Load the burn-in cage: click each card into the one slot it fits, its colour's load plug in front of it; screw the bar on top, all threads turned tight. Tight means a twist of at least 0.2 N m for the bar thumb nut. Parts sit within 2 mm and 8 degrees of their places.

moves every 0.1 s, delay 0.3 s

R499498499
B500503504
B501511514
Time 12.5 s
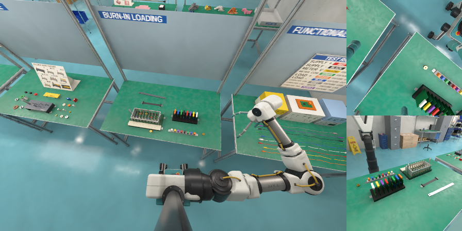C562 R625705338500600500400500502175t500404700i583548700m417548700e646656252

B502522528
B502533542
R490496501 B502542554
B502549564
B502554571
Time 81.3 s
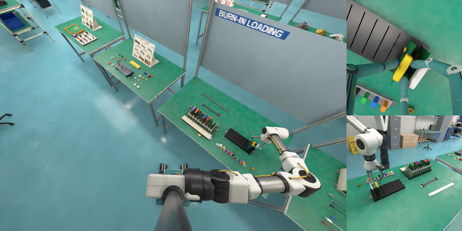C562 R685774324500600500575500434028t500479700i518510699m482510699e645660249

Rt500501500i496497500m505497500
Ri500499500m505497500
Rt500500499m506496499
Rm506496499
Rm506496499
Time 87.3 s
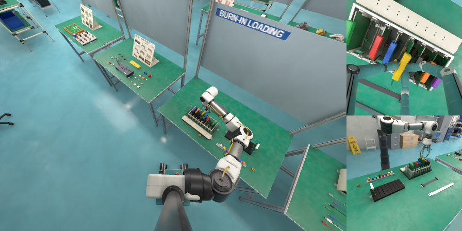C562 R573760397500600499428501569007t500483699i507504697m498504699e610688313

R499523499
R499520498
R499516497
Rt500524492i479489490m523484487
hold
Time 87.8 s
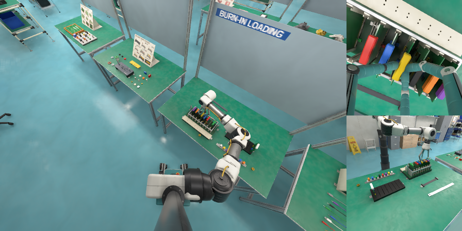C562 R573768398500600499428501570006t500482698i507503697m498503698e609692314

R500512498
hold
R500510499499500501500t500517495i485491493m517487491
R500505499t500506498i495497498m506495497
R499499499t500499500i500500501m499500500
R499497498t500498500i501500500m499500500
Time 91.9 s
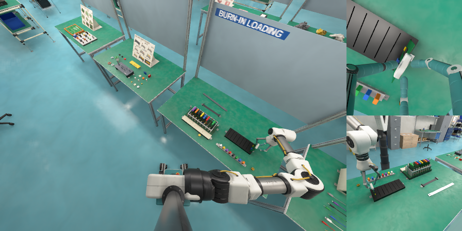C562 R691773318499600500575500434029t500480699i518510699m482510700e645659248

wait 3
Rt500504500i496498500m505497500
hold
Rt500504500i496498500m505497500
Rt500500501i496498500m505497500
Rt500499500i496497500m505497499
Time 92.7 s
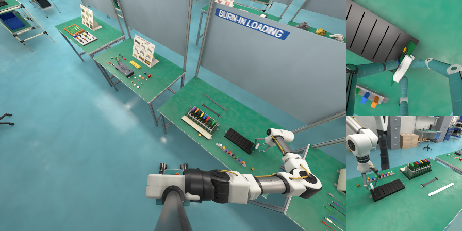C562 R691774319500600500575500434024t500482699i516509699m484509700e645660248

Ri496497500m506497499
Ri495497500m506497500
Ri495497500m505497500
Ri499500500m505496500
Ri498499499m502498499
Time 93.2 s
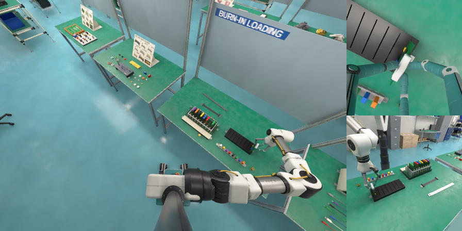C562 R691774319500600500575500434016t500481700i511506700m491506700e645660248

Rt500510497i488493495m512492494
Rt500518494i479487490m521487489
Rt500523491i475484486m526483485
Ri477485488
R499492499i477485488
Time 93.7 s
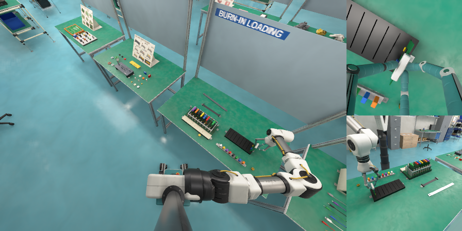C562 R691774319500600500575500434008t500481699i505504699m495504699e645660248

R499483499t500521493
R499467499
R498451499
R499435498e500483486
R498425498i478484488m524482487e499485484
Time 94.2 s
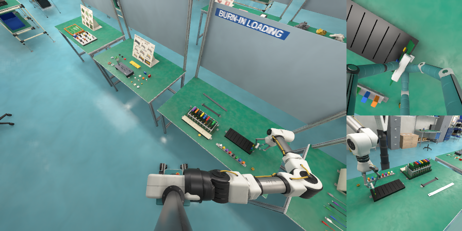C562 R691771319500600500575500434006t500483698i504504698m496504699e645658247

R496422500500498500500e498487485
R493426502500495500500
R484439507500488500500
R473455515499477500500
R460471523499465500500
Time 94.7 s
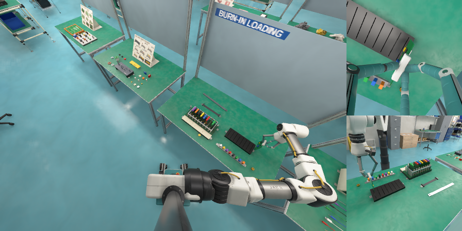C562 R691743319501600500576500435006t500483698i504504698m496504699e644648239

R450485530499456501500
R443493534500451501500i478484488m523481487
R441497536500448501500
R440498536500447500500
R440499536500447500500
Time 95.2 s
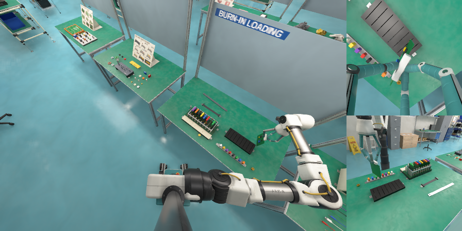C562 R677728328500600500596499474006t500483698i504504698m496504699e645649241

R440499536500447500500
R440498535500448501500
R440498535500448501500
R441499535500448501500
R441499535500447500500i478484488m522481486e491529543
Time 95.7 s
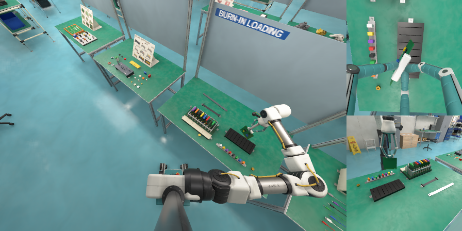C562 R652728343501600500586499550006t500482699i504503698m496504699e645659252

R440498536500447500500e488527545
R440498535500447500500e485524548
R440498535500447500500e482522549
R440499535500447500500e479521549
R440499536500448500500t500522492i479483488m522480487e476518549
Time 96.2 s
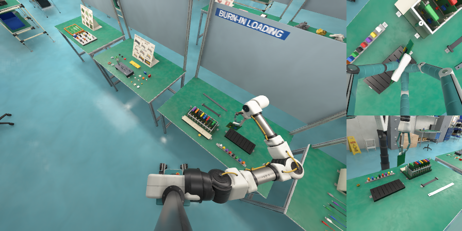C562 R626728358500600500525500597006t500482699i504503698m496503699e641671271

R443501534500450500500
R447505531500453500500e477507541
R456515525501461500500e483503529
R469528517501473500500e489505516
R482534509501484500500
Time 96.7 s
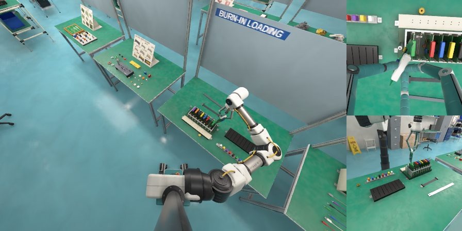C562 R601729373500600499450501586006t500482699i505503698m496503699e631679292

R492533503
R497523500m521480487
R499512499
hold
hold
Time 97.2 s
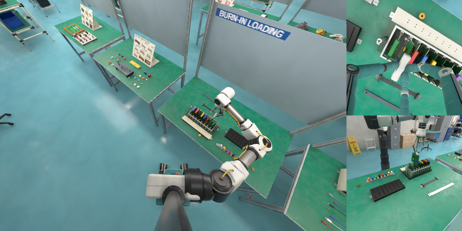C562 R591741379500600500424501566006t500482699i505503698m496503699e628682296

hold
R498506499500501500500
R497515499500502500500
R497524499
R498529499i480484489m520479487
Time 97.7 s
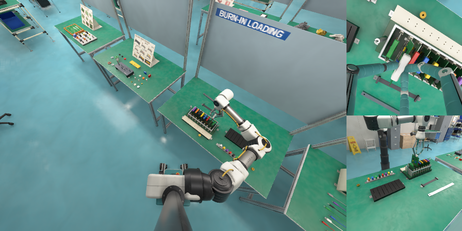C562 R591743380500600500425500566006t500482699i504503698m496503699e627683296

R498535499
R498539499
R498538499
R499533499
R499527498
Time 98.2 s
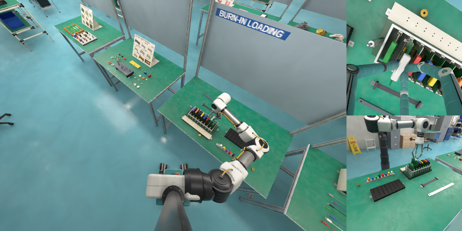C562 R591757380500600500426500567006t500482699i504503698m496503699e626688295

R500525498
R499522498
R499519498
R499516498i482484490
Ri476486488m525486487
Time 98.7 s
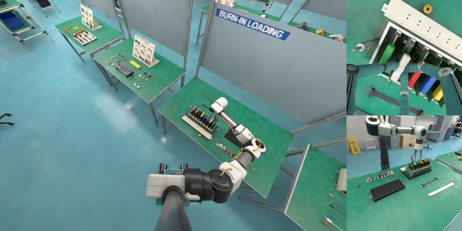C562 R591768381500600500426500567006t500482698i504502698m496502698e625692295

hold
hold
hold
R499505498t500516495i482489491m519488490
R499499498t500505499i494496498m506496498
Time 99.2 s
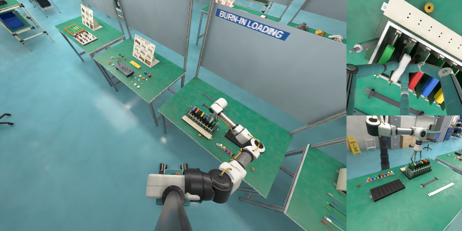C562 R592769382501600501426500567005t500482698i504503698m497503698e626693296

R499498498t500499500i501500500m500499500
R499498498t500499500i501500500m499500500
R500498497t500498500i501500500m499500500
R500496497t500498500i502500500m498500500
R500487497t500495500i506502500m495502500
R500477496t500496501i513505501m487505500
